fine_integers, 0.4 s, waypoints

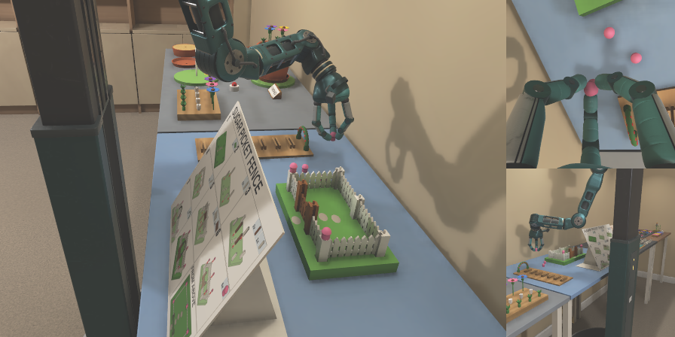R 484 99 117, 16 -18 -97, -62 75 -24, 14, tips 0 -14 152, 13 8 152, -15 8 152. Base. Camera 76 -784 559, 18 84 -51, 98 -18 5
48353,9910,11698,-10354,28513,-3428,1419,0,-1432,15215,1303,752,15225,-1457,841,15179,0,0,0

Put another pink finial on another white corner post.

46757,1621,11718,-3123,30786,-3810,0,0,-1080,14990,785,442,14994,-953,597,14954,-1,0,0
